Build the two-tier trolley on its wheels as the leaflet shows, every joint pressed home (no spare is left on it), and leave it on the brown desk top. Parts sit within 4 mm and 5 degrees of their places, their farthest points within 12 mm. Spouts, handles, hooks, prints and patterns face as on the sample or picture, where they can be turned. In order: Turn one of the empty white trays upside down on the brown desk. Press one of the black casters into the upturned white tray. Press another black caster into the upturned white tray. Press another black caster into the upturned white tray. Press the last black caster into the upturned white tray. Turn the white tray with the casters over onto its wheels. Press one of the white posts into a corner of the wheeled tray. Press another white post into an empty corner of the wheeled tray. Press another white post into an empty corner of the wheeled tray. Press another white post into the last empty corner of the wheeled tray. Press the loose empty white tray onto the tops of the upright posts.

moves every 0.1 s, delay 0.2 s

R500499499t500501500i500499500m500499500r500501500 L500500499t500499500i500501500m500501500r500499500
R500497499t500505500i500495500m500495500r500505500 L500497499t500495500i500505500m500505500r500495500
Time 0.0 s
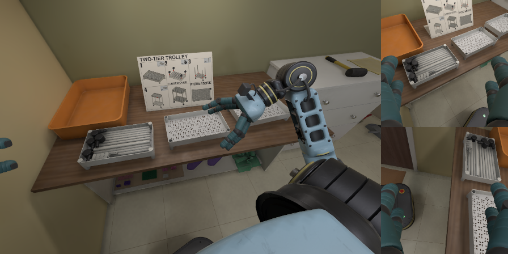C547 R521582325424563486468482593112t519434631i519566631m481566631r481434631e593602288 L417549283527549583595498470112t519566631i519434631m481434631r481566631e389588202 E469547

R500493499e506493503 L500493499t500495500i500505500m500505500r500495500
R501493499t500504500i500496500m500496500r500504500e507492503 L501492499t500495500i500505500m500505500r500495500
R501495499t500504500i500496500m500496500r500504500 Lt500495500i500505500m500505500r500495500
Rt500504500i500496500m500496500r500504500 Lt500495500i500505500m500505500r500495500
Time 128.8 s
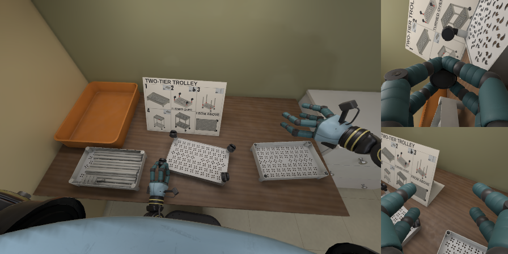C556 R587598325459541581589500545069t519457631i519543631m481543631r481457631e603602210 L469668309505499600527596500000t521503626i519493628m481485631r481513630e418614232 E508556

hold
L499503499
L499499499t498486490r500463472
L499498499t498494496i500524484m500531481r500473483
L499498499t498512503i500499499m500507496r500496497
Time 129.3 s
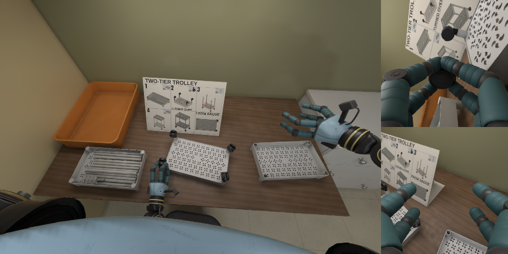C556 R587598325459541581589500545069t519457631i519543631m481543631r481457631e603602210 L469669309505499600527596500000t521502625i519492628m481484631r481512630e418614232 E508556

Lt498525505i500479503m500487500r500514501
Lt498527505i500474504m500483501r500516501
Lt499522503i500472503m500482501r500518501
Lt500508501i500487502m500491501r500509501
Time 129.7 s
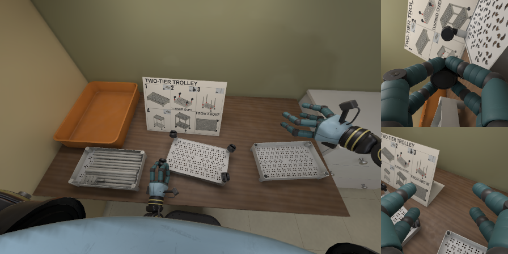C556 R587598325459541581589500545069t519457631i519543631m481543631r481457631e603602209 L469668308506500600526596498000t520508627i519493627m481484630r481516630e417613230 E508556

Lt500501500i500497500m500498500r500503500
Lt500498500i500502500r500499500
L499500499t500498500
Li500502500m500501500
hold
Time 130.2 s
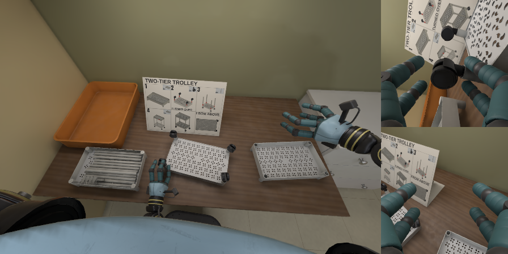C556 R587598325459541581589500545069t519457631i519543631m481543631r481457631e603602209 L469668308506500600526597498047t519531631i519468631m481469631r481531631e417613230 E508556

hold
R497504499498502502500t500505500i500495500m500495500r500504500 L498498488500504500500
R493510499495505504500 L497495478500508500500
R489517498491508507500t500505500i500495500r500504500 L497488476500513500500
R485523497488510510500t500505500i500495500m500495500r500504500 L496481482500516500500
R482528496486511511500t500505500i500495500m500495500r500505500 L495477491497516498500
